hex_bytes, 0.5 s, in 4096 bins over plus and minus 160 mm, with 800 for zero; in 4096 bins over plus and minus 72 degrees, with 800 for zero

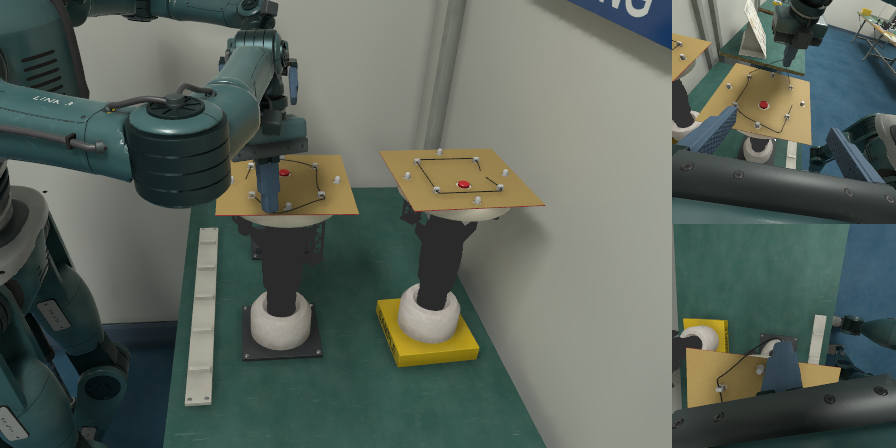R -64 437 734, 10 97 -21, -89 0 -46, 0. L -109 375 999, 13 44 -89, -99 -1 -15, 110. Base. Camera 1505, 4 54 84, 100 -7 0

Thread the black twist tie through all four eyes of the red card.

7AA7F07E780C8427DDFF1800800800800800800000800800800
